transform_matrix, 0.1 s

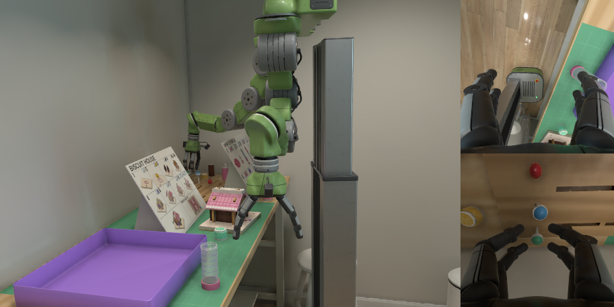R 484 -590 99, 12 -2 -99, 20 98 1, 37, tips 18 -28 146, 18 25 146, -18 26 146, -18 -25 146. L 132 492 157, 0 0 -100, 100 1 0, 126, tips 18 74 147, 18 -74 147, -18 -74 147, -18 74 147. Base. Camera 160 1396 496, 6 -99 -16, -100 -5 -3
right matrix: -0.971 0.204 0.122 0.484 0.203 0.979 -0.019 -0.590 -0.123 0.006 -0.992 0.099; gripper: 0.037; thumb: 0.018 -0.028 0.146; index: 0.018 0.025 0.146; middle: -0.018 0.026 0.146; ring: -0.018 -0.025 0.146
left matrix: -0.008 1.000 0.002 0.132 1.000 0.008 -0.003 0.492 -0.003 0.002 -1.000 0.157; gripper: 0.126; thumb: 0.018 0.074 0.147; index: 0.018 -0.074 0.147; middle: -0.018 -0.074 0.147; ring: -0.018 0.074 0.147
base: 0.000 0.000 0.000

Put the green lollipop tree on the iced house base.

right matrix: -0.970 0.213 0.121 0.487 0.212 0.977 -0.020 -0.590 -0.123 0.006 -0.992 0.081; thumb: 0.018 -0.028 0.147; index: 0.018 0.028 0.147; middle: -0.018 0.027 0.147; ring: -0.018 -0.028 0.147
left matrix: -0.008 1.000 0.001 0.133 1.000 0.008 -0.004 0.492 -0.004 0.001 -1.000 0.157
